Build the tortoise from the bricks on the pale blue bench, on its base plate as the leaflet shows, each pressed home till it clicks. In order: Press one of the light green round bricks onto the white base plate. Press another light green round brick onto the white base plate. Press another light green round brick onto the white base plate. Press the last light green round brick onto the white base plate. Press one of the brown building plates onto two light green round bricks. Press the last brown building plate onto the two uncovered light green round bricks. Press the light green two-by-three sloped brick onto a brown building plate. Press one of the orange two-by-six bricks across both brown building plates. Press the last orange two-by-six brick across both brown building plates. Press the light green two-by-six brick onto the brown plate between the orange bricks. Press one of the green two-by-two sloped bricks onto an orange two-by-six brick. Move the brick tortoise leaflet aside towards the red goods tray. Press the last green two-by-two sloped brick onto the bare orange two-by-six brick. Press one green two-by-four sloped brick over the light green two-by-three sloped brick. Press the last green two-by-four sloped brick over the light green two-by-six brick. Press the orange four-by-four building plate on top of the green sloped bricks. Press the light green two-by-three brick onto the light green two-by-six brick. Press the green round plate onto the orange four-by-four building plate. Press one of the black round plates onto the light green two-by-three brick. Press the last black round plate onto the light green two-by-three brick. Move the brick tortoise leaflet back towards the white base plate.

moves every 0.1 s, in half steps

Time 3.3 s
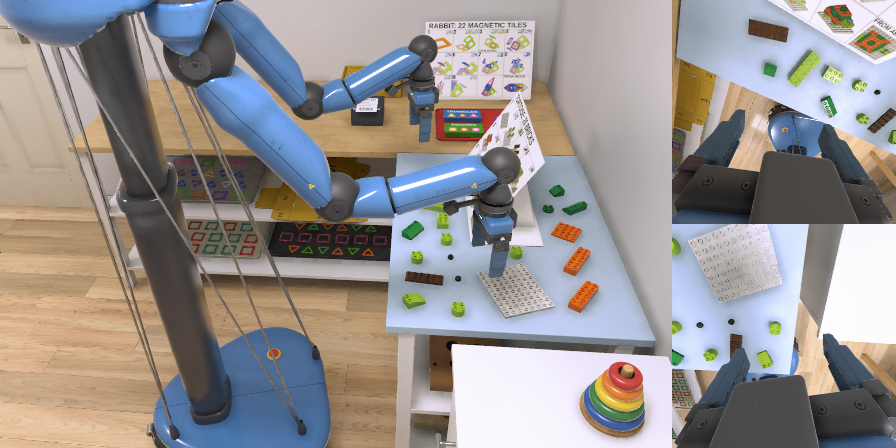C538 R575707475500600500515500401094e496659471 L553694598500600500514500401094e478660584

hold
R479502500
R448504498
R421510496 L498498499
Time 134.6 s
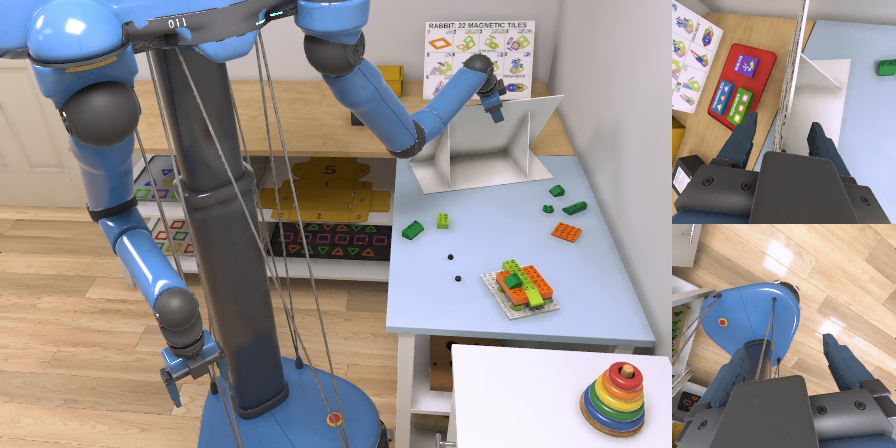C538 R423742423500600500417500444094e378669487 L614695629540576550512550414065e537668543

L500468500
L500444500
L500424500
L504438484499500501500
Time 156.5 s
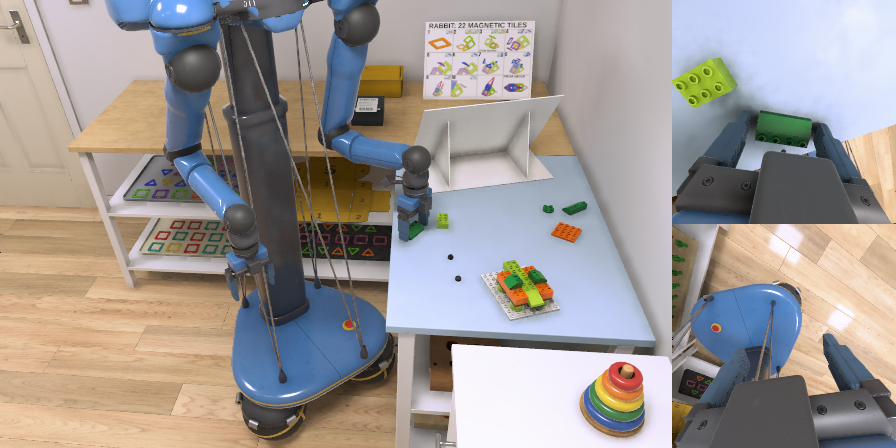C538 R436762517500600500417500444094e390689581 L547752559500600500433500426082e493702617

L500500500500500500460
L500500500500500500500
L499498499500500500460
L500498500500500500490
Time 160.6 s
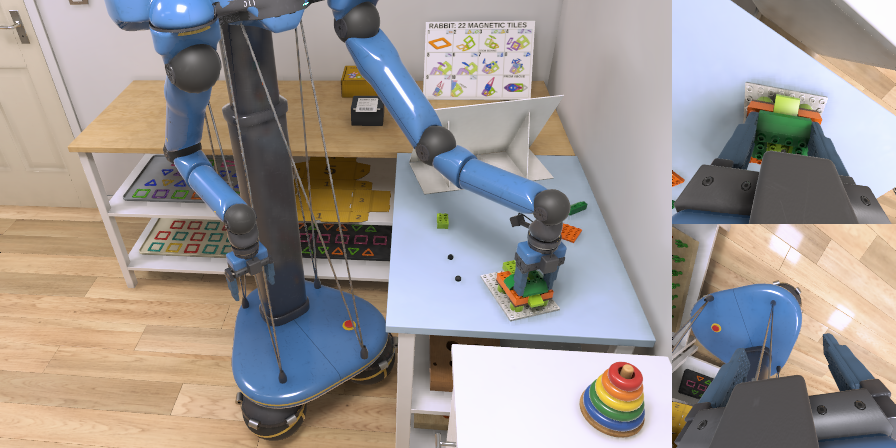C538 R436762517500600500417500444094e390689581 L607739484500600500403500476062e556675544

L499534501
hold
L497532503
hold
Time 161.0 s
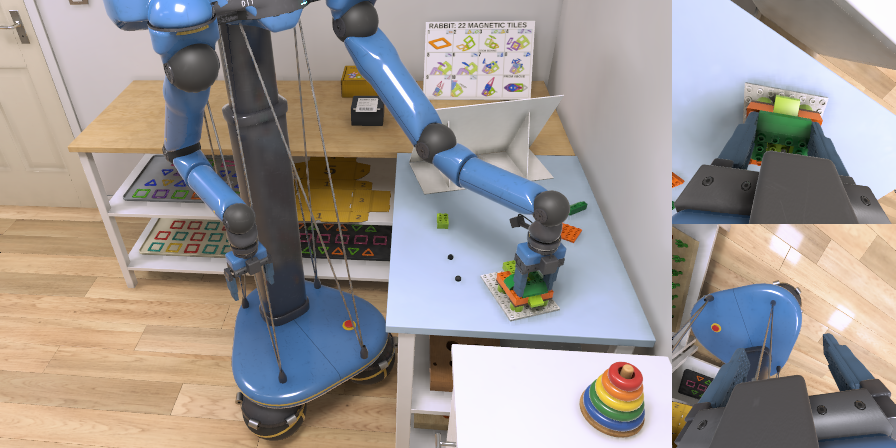C538 R436762517500600500417500444094e390689581 L607739484500600500403500477062e556674544

L499528504501500501500
L499516501
L499504501500500500510
L499500501500500500509
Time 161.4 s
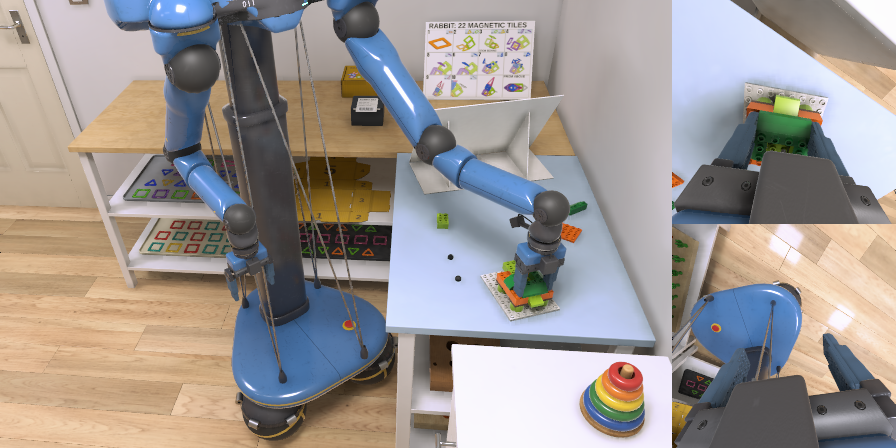C538 R436762517500600500417500444094e390689581 L607739484500600500403500477062e556675544

hold
hold
L499494501
L503472506
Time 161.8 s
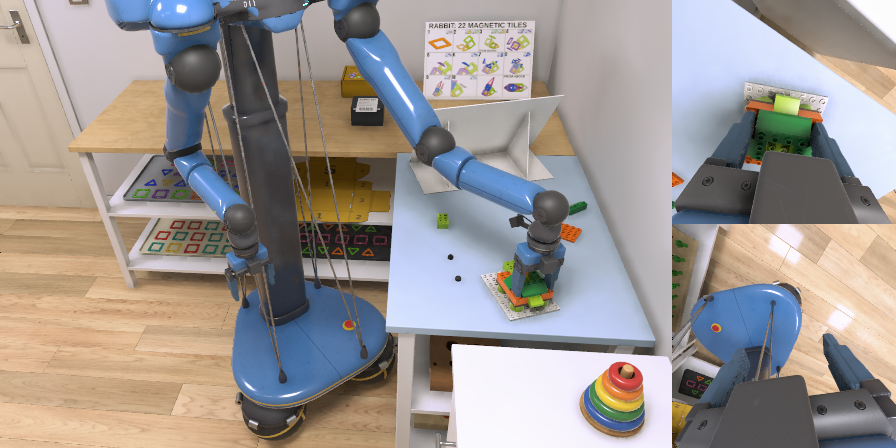C538 R436762517500600500417500444094e390689581 L607739484500600500403500476071e555676545

L509452514499500499511
L525456540496498499500
L542474569494496500500
L550490585494494500500
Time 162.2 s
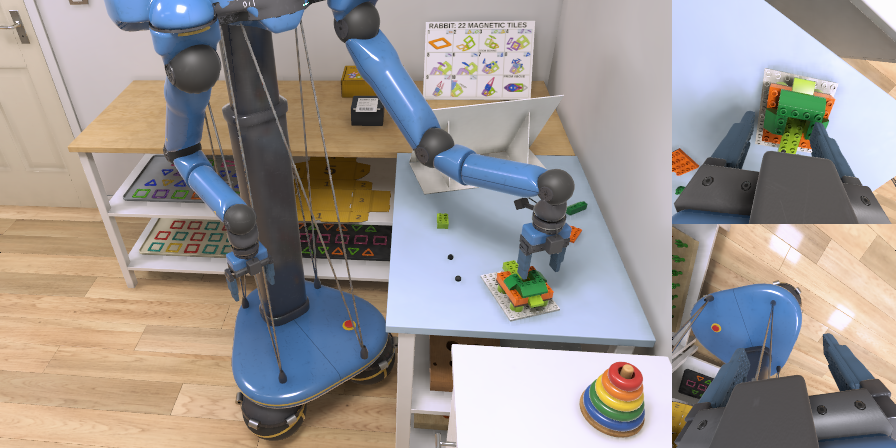C538 R436762517500600500417500444094e390689581 L612730492501600498403500475071e556680551

L551498586494494497500
L551502586494494497500
L552504585494494497500
L554504586494494497500
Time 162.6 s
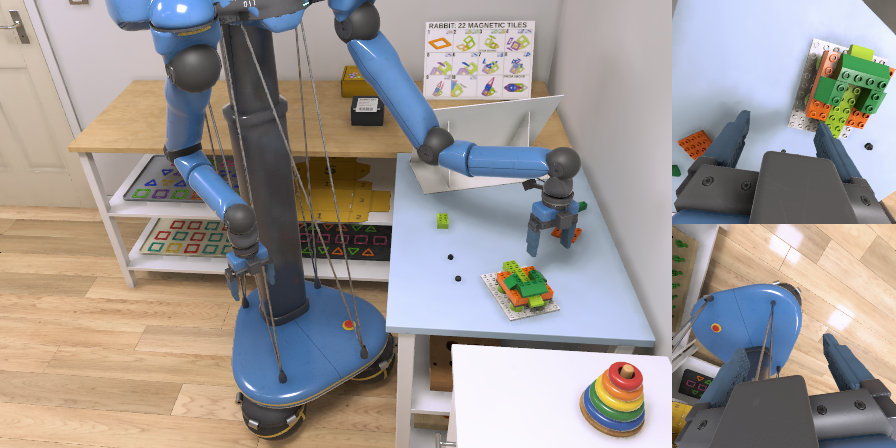C538 R436762517500600500417500444094e390689581 L624730511503600493404500471082e559685562

L553504587493494499500
L551502586493494499500
L551502586494494497500
L553502587496494496500
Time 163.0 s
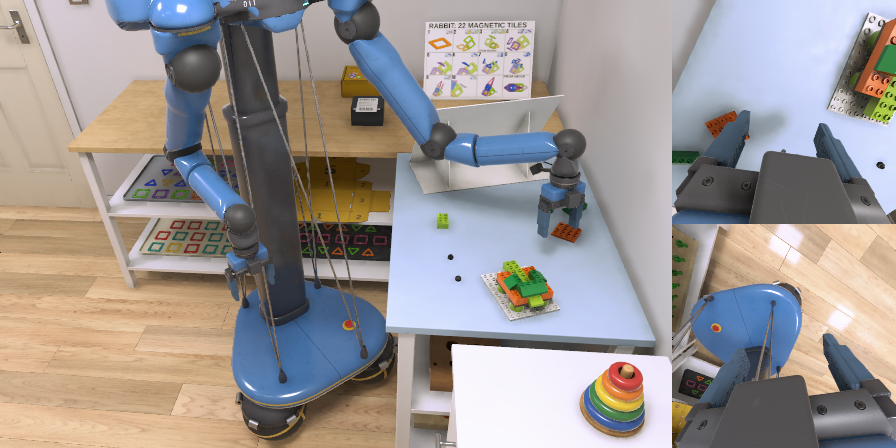C538 R436762517500600500417500444094e390689581 L635731530504599488406500466082e562687572

L551504586494494497500
L552502585494494497500
L553502587494492497500
L551502586494494497500
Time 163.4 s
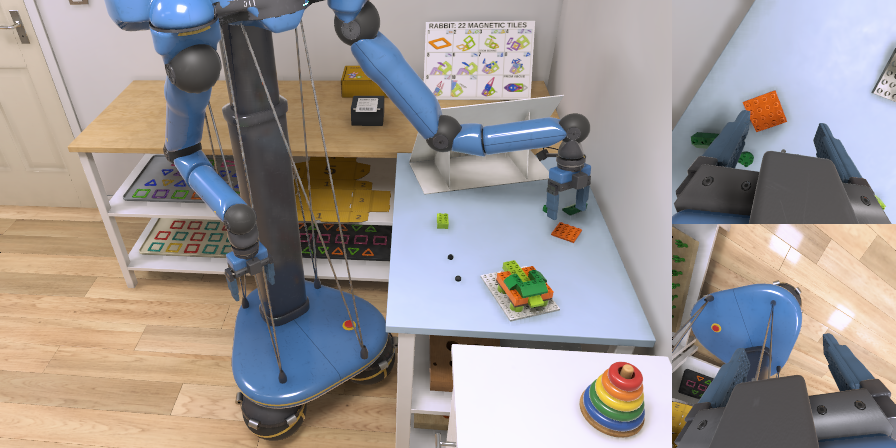C538 R436762517500600500417500444094e390689581 L647732549507598483408500462082e567686581

L554502586494494497500
L552502584494494497500
L551506586496494496500
L548514580496494496500
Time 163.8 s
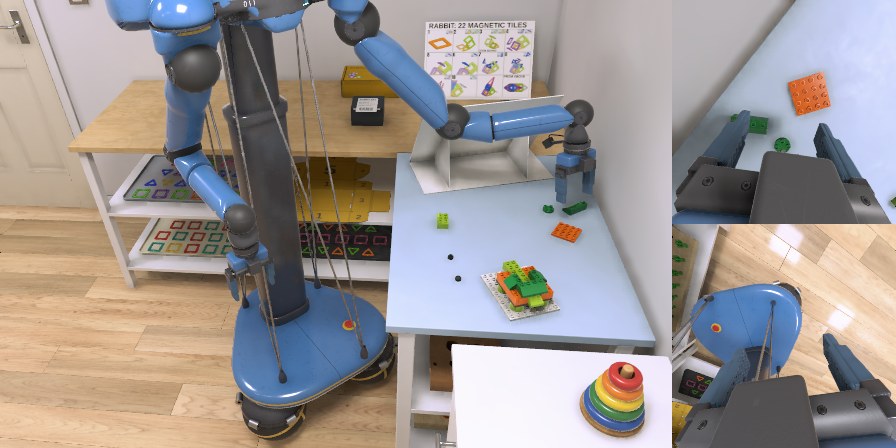C538 R436762517500600500417500444094e390689581 L657732566509597480409500458082e574681590

L543524571496494496500
L529534549497496497500
L515538525
L506526508
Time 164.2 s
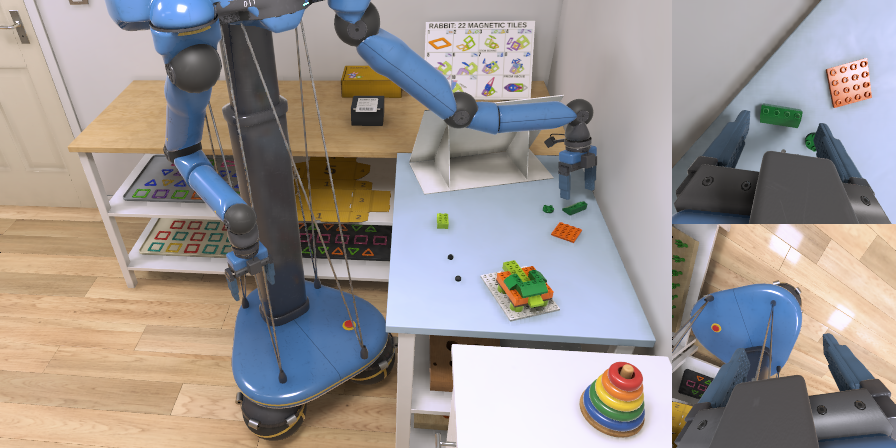C538 R436762517500600500417500444094e390689581 L665739579511597477411500455082e579676595

L501508501
hold
hold
L499526499
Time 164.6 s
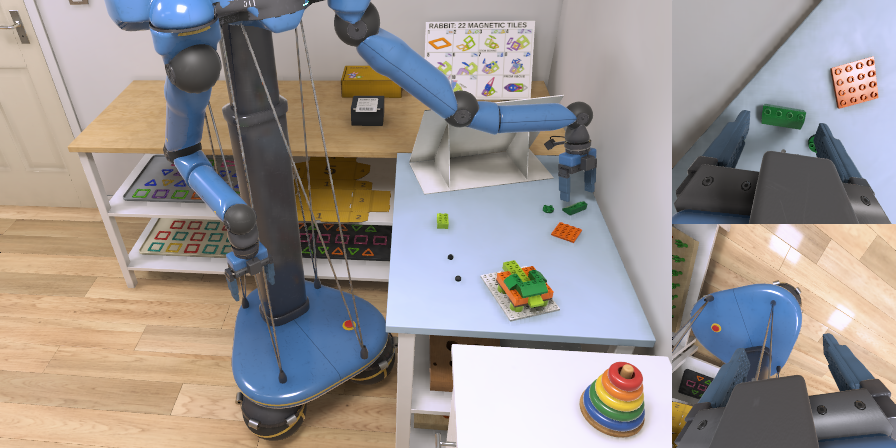C538 R436762517500600500417500444094e390689581 L666741580512597477411500455082e579676595

L501550499500498500500
L501548499
L500532500
L500516500
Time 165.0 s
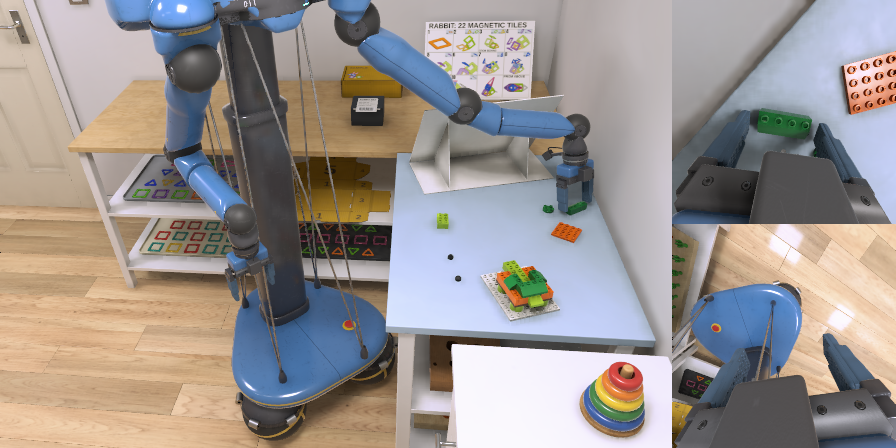C538 R436762517500600500417500444094e390689581 L666750579512597477411500454082e581674595

L500502500
hold
L499500501500500500460
L500500500500500500460
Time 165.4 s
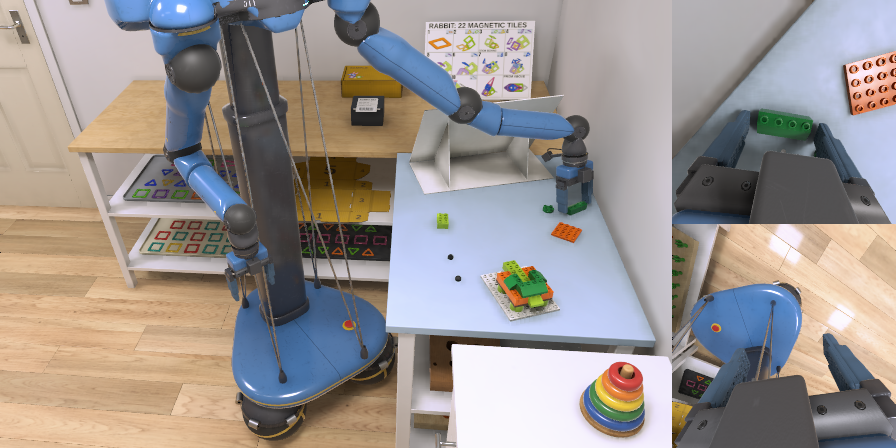C538 R436762517500600500417500444094e390689581 L666751579512597477411500454082e582674595

L500500500500500500460
hold
hold
L500498500500500500460
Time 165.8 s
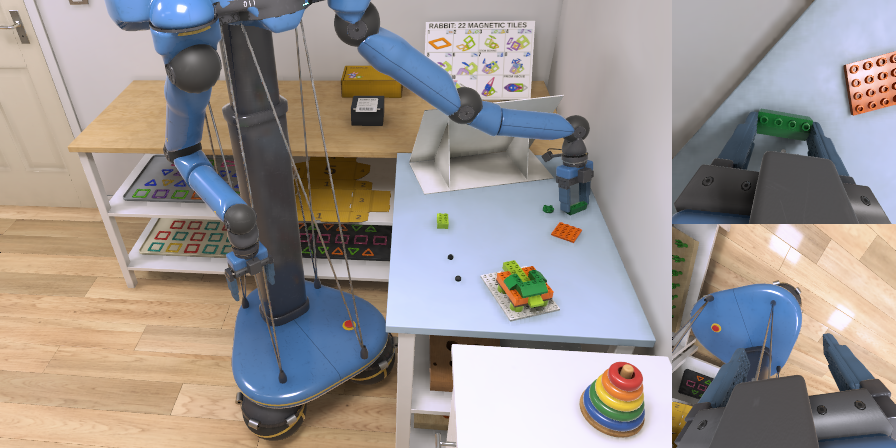C538 R436762517500600500417500444094e390689581 L666751579512597477411500454062e582674595

L500500500500500500490
L500500500500500500490
L499494499500500500490
L497472497
L494450492
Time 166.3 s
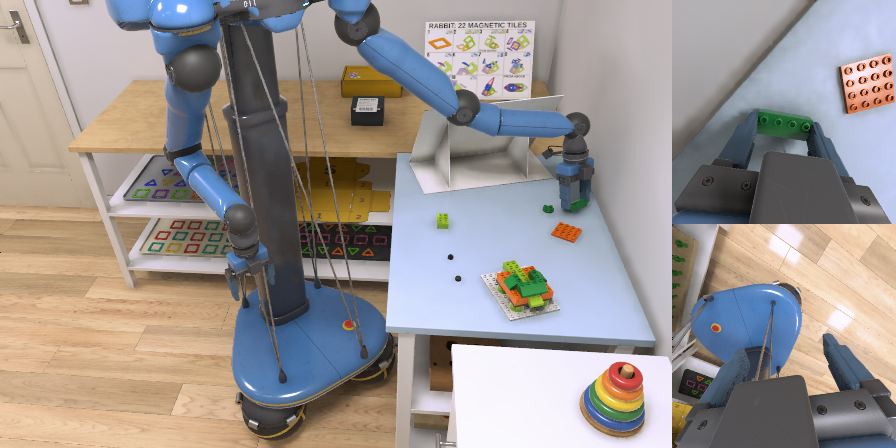C538 R436762517500600500417500444094e390689581 L666747579512597477411501454062e580675595

L473446467500504500500
L453456439500506500500
L441472426499506501500
L438480420499508501500
